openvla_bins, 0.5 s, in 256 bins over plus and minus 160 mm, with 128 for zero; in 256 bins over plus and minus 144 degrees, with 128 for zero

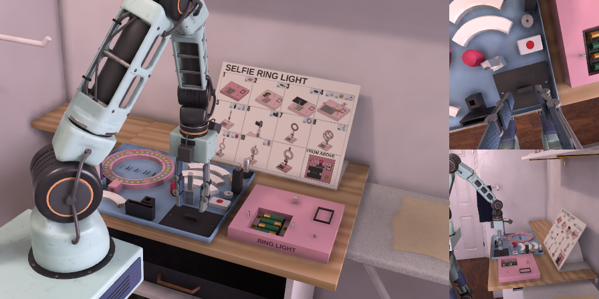R -80 121 1268, -5 89 46, 93 20 -29, 47. Base. Camera 754, 5 -89 -45

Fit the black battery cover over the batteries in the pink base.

127 150 139 128 128 128 87 128 128 128
